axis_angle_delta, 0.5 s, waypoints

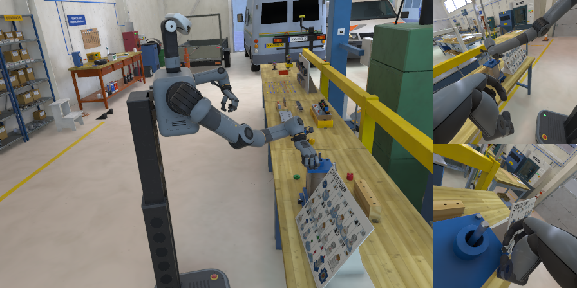R 629 -108 223, 1 -7 -100, 15 -99 7, 8, tips 17 29 107, 25 62 108, 6 44 73, -13 40 65. L 331 380 394, -33 -28 -90, -64 77 0, 10, tips 18 -28 108, 26 -65 109, 6 -44 74, -13 -40 67. Base. Camera 46 -1383 933, 11 92 -38, 99 -14 -7

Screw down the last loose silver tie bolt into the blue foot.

right position: 0.4 -0.3 0.0; rotation: 0.00 0.00 1.00 44.0; gripper: 0.7; thumb: 0.1 0.2 0.1; index: 0.0 -0.1 0.1; middle: 0.0 0.0 0.2; ring: 0.0 0.0 0.2
left position: 0.1 0.0 0.0; thumb: 0.0 0.0 0.0; index: 0.1 0.0 0.0; middle: 0.0 0.0 0.0; ring: 0.0 0.0 0.0
base: 0.0 0.0 0.0
